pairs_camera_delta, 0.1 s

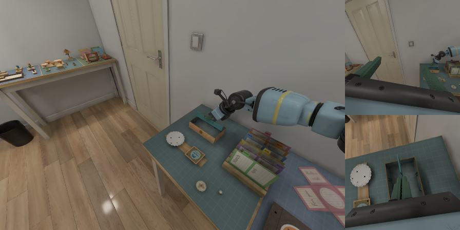R 195 15 671, -37 37 85, 73 -46 51, 2. L -423 -114 127, 52 -51 69, 77 62 -12, 110. Base. Head 2 41. Camera 549, 0 -75 -66

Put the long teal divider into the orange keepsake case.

R: position x=-1 y=+4 z=+2 grip=-2 | L: position x=+0 y=+0 z=+0 | base forward=+0 left=+0 turn_left=+0.0
